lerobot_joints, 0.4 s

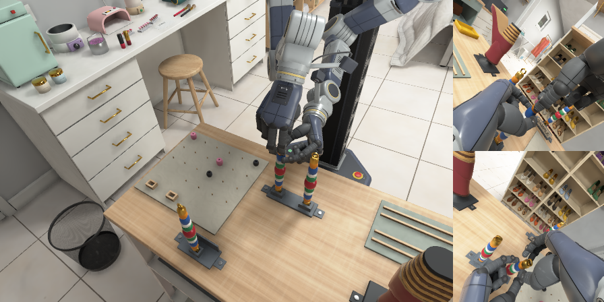R joints -33 48 -1 79 -17 -95 24, 558 48 193, 0 -1 -100, 100 5 0, 23, tips 15 28 124, 24 66 125, 6 66 126, -10 40 66, -21 39 59. L joints 82 -47 -70 96 89 -4 -50, 556 48 155, 85 -50 -17, -51 -86 0, 6, tips 15 -33 124, 15 -62 125, 7 -45 63, -10 -43 56, -22 -42 51. Torso joints 557. Base. Camera 992 237 652, -55 -45 -71, -55 83 -9
{"right_j1.pos": -32.6, "right_j2.pos": 48.4, "right_j3.pos": -1.1, "right_j4.pos": 79.3, "right_j5.pos": -17.4, "right_j6.pos": -94.9, "right_j7.pos": 23.9, "right_grip.pos": 24, "right_thumb_x.pos": 14.7, "right_thumb_y.pos": 27.7, "right_thumb_z.pos": 124.5, "right_index_x.pos": 23.9, "right_index_y.pos": 65.9, "right_index_z.pos": 125.4, "right_middle_x.pos": 6.2, "right_middle_y.pos": 65.7, "right_middle_z.pos": 125.6, "right_ring_x.pos": -9.7, "right_ring_y.pos": 40.2, "right_ring_z.pos": 65.7, "right_little_x.pos": -21.1, "right_little_y.pos": 39.3, "right_little_z.pos": 59.4, "left_j1.pos": 81.6, "left_j2.pos": -47.2, "left_j3.pos": -69.7, "left_j4.pos": 95.8, "left_j5.pos": 89.3, "left_j6.pos": -4.0, "left_j7.pos": -50.3, "left_grip.pos": 6, "left_thumb_x.pos": 15.5, "left_thumb_y.pos": -33.2, "left_thumb_z.pos": 124.4, "left_index_x.pos": 15.3, "left_index_y.pos": -62.5, "left_index_z.pos": 124.6, "left_middle_x.pos": 6.9, "left_middle_y.pos": -45.1, "left_middle_z.pos": 62.7, "left_ring_x.pos": -10.2, "left_ring_y.pos": -42.8, "left_ring_z.pos": 55.9, "left_little_x.pos": -22.0, "left_little_y.pos": -41.6, "left_little_z.pos": 50.5, "t1.pos": 556.9, "forward.pos": 0.0, "left.pos": 0.0, "turn_left.pos": 0.0}

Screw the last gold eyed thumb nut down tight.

{"right_j1.pos": -22.2, "right_j2.pos": 49.6, "right_j3.pos": 1.5, "right_j4.pos": 76.6, "right_j5.pos": 15.5, "right_j6.pos": -92.7, "right_j7.pos": -23.2, "right_grip.pos": 24, "right_thumb_x.pos": 14.8, "right_thumb_y.pos": 27.9, "right_thumb_z.pos": 124.5, "right_index_x.pos": 23.8, "right_index_y.pos": 65.9, "right_index_z.pos": 125.6, "right_middle_x.pos": 6.2, "right_middle_y.pos": 65.8, "right_middle_z.pos": 125.5, "right_ring_x.pos": -9.7, "right_ring_y.pos": 40.2, "right_ring_z.pos": 65.7, "right_little_x.pos": -21.2, "right_little_y.pos": 39.3, "right_little_z.pos": 59.3, "left_j1.pos": 81.6, "left_j2.pos": -47.2, "left_j3.pos": -69.8, "left_j4.pos": 95.8, "left_j5.pos": 89.3, "left_j6.pos": -3.9, "left_j7.pos": -50.3, "left_grip.pos": 0, "left_thumb_x.pos": 16.1, "left_thumb_y.pos": -46.5, "left_thumb_z.pos": 120.3, "left_index_x.pos": 17.4, "left_index_y.pos": -49.2, "left_index_z.pos": 120.3, "left_middle_x.pos": 6.9, "left_middle_y.pos": -45.1, "left_middle_z.pos": 62.6, "left_ring_x.pos": -10.6, "left_ring_y.pos": -42.3, "left_ring_z.pos": 55.8, "left_little_x.pos": -21.6, "left_little_y.pos": -41.6, "left_little_z.pos": 50.4, "t1.pos": 556.8, "forward.pos": -0.1, "left.pos": 0.1, "turn_left.pos": 0.0}
